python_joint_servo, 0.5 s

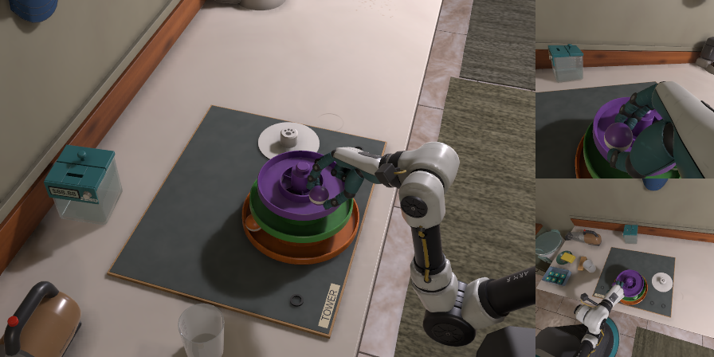R joints 33 -1 135 -8 -103 36, 504 -236 179, 51 28 -82, 77 -57 29, 31, tips 15 22 124, 24 68 126, 7 68 125, -10 43 56, -22 42 51. Torso joints 312. Base. Camera 307 547 1035, 25 -65 -72, -93 -36 0
arm.servo_j([0.585, -0.019, 2.353, -0.142, -1.805, 0.632])
arm.gripper.move(0.031)
arm.move_thumb(0.015, 0.022, 0.124)
arm.move_index(0.024, 0.068, 0.126)
arm.move_middle(0.007, 0.068, 0.125)
arm.move_ring(-0.010, 0.043, 0.056)
arm.move_little(-0.022, 0.042, 0.051)
torso.move(0.312)
base.move(0.000, 0.000, 0.000)

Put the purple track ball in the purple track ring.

arm.servo_j([0.576, 0.152, 2.244, -0.324, -1.770, 0.880])
arm.gripper.move(0.016)
arm.move_thumb(0.017, 0.040, 0.120)
arm.move_index(0.022, 0.057, 0.123)
arm.move_middle(0.006, 0.061, 0.123)
arm.move_little(-0.021, 0.042, 0.051)
